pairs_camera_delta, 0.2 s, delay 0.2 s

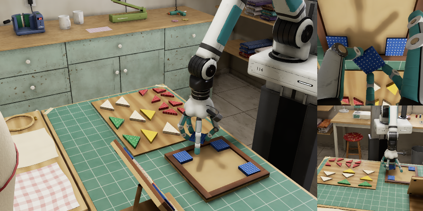R 135 102 1195, -1 88 47, -91 -20 36, 55, tips 0 -36 147, 102 -33 138, 21 29 146, -20 28 147, -102 -33 138. Base. Camera 727, 1 -88 -47

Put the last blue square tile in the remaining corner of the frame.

position x=+15 y=+60 z=-108 rotation rx=-0.2 ry=-29.3 rz=-15.4 grip=-14 thumb thumb_x=+0 thumb_y=+4 thumb_z=-1 index index_x=+0 index_y=+0 index_z=+0 middle middle_x=-1 middle_y=-2 middle_z=+0 ring ring_x=+1 ring_y=-3 ring_z=-1 little little_x=+0 little_y=+0 little_z=+0 | base forward=+0 left=+0 turn_left=+0.0
